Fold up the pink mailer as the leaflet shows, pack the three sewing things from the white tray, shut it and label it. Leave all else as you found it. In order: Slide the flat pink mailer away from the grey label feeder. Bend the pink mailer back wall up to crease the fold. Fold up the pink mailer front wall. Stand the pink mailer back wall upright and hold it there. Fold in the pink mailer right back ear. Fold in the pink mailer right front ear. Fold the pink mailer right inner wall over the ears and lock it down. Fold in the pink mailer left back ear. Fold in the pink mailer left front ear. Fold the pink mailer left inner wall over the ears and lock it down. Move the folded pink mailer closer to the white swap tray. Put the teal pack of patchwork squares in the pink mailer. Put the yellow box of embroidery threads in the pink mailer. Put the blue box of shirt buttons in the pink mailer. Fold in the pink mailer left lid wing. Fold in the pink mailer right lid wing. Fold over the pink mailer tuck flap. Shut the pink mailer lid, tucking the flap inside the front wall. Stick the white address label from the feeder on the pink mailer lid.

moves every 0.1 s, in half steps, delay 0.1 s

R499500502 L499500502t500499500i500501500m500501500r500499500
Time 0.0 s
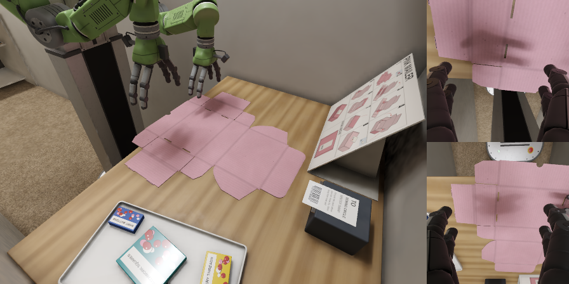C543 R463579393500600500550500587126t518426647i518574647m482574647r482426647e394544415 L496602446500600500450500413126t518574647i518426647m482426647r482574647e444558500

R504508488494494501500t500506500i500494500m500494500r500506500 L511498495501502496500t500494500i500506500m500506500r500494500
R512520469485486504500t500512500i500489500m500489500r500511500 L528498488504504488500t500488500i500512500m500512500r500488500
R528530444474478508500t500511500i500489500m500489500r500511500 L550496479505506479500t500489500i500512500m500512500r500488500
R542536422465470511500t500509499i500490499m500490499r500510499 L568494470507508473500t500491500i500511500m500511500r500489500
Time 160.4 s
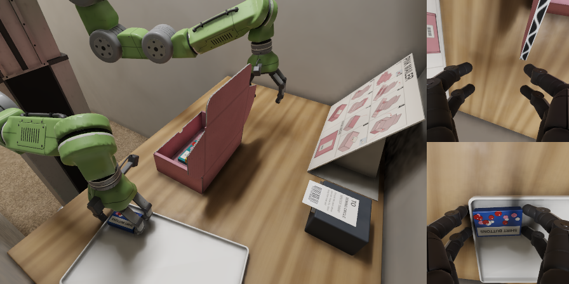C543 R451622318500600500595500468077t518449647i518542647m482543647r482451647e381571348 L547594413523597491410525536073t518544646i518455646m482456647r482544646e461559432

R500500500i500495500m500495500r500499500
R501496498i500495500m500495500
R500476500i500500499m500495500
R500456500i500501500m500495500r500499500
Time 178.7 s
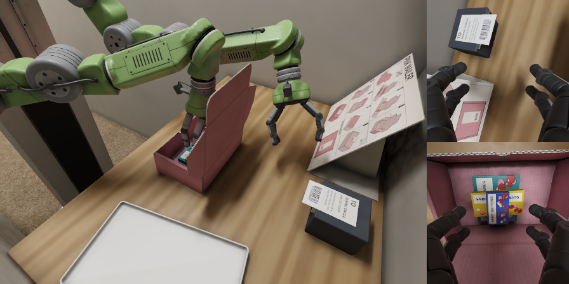C543 R496601371500600500552500586089t518447646i518552647m482552646r482447647e421552363 L559593361518579441412540526090t518553647i518447646m482447647r482553646e474555421

R497494500 L496492499
R496484499e503484500 L496482499e504482498
R496468499e503470500 L496468499e504466498
R496456499e503460500 L497454500e506456499
R496448499e504454501 L496448499e506452499
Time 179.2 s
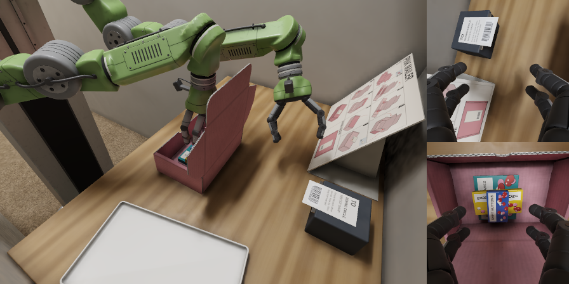C543 R496597371500600500552500586089t518447646i518552647m482552646r482447647e421549363 L559590361518579441412540526090t518553647i518447646m482447647r482553646e474551421

R498448499e504452501 L496448499e506452499
R498454499e504454501 L496454499e506454499
R497456498e503456500 L497454500e506454499
R496454499e503456500 L497454500e506454499
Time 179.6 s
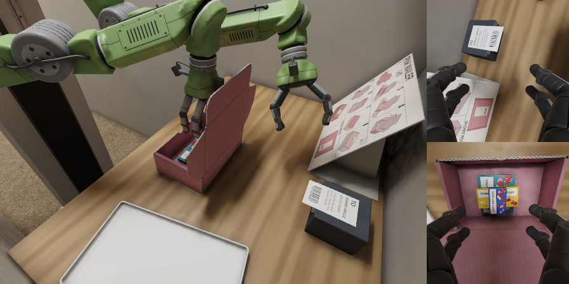C543 R496587371500600500552500586089t518447646i518552647m482552646r482447647e421539363 L559580361518579441412540526090t518553647i518447646m482447647r482553646e474542421

R497454500e503456500 L497454500e506454499
R497458500e503458500 L496456499e504456498
R497458500e503458500 L496456499e504456498
R496458499e503458500 L496458499e504456498
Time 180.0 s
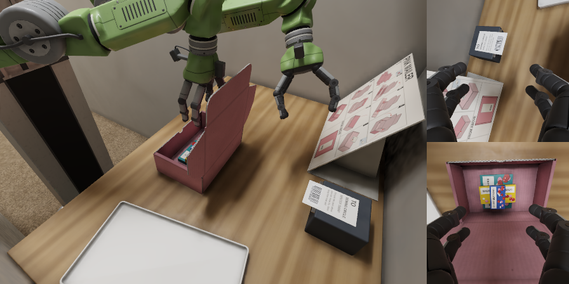C543 R497578371500600500552500586089t518447646i518552647m482552646r482447647e421530363 L559570361518579441412540526090t518553647i518447646m482447647r482553646e474532421

R497454498e503456500 L496454499e506454499
R497454498e503456500 L496454499e506456499
R496456499e503458500 L497456500e506456499
R496464499e503462500 L497464500e506460499
